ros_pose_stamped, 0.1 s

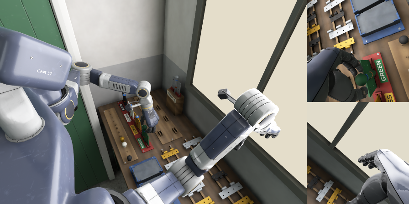R 581 -198 1259, 0 0 -100, 100 0 0, 96, tips 15 -12 123, 21 106 124, 4 106 125, -13 107 122, -28 104 102. L 441 238 989, -7 41 -91, -14 90 41, 32, tips 15 -23 124, 24 -70 125, 6 -70 125, -10 -41 62, -21 -40 56. Base. Camera 111 -338 1749, 42 63 -66, 83 -55 0
right_pose: {position: {x: 0.5813, y: -0.1983, z: 1.2586}, orientation: {x: 0.707, y: 0.707, z: -0.001, w: 0.000}}
right_gripper: {position: 0.0960}
right_thumb: {thumb_x: 0.0150, thumb_y: -0.0121, thumb_z: 0.1231}
right_index: {index_x: 0.0211, index_y: 0.1057, index_z: 0.1242}
right_middle: {middle_x: 0.0040, middle_y: 0.1063, middle_z: 0.1253}
right_ring: {ring_x: -0.0125, ring_y: 0.1067, ring_z: 0.1216}
right_little: {little_x: -0.0281, little_y: 0.1044, little_z: 0.1022}
left_pose: {position: {x: 0.4412, y: 0.2382, z: 0.9887}, orientation: {x: 0.076, y: -0.975, z: -0.209, w: 0.017}}
left_gripper: {position: 0.0317}
left_thumb: {thumb_x: 0.0147, thumb_y: -0.0233, thumb_z: 0.1244}
left_index: {index_x: 0.0236, index_y: -0.0695, index_z: 0.1252}
left_middle: {middle_x: 0.0058, middle_y: -0.0705, middle_z: 0.1254}
left_ring: {ring_x: -0.0097, ring_y: -0.0409, ring_z: 0.0617}
left_little: {little_x: -0.0214, little_y: -0.0397, little_z: 0.0557}
base: {forward: 0.0000, left: 0.0000, turn_left: 0.000}

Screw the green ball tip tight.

right_pose: {position: {x: 0.5814, y: -0.1986, z: 1.2586}, orientation: {x: 0.707, y: 0.707, z: -0.001, w: 0.000}}
right_thumb: {thumb_x: 0.0149, thumb_y: -0.0120, thumb_z: 0.1231}
left_pose: {position: {x: 0.4421, y: 0.2379, z: 0.9892}, orientation: {x: 0.314, y: -0.926, z: -0.198, w: 0.069}}
left_gripper: {position: 0.0312}
left_thumb: {thumb_x: 0.0147, thumb_y: -0.0239, thumb_z: 0.1244}
left_index: {index_x: 0.0236, index_y: -0.0688, index_z: 0.1253}
left_middle: {middle_x: 0.0067, middle_y: -0.0695, middle_z: 0.1254}
left_ring: {ring_x: -0.0097, ring_y: -0.0408, ring_z: 0.0631}
left_little: {little_x: -0.0215, little_y: -0.0399, little_z: 0.0580}
base: {forward: 0.0001, left: 0.0000, turn_left: 0.000}
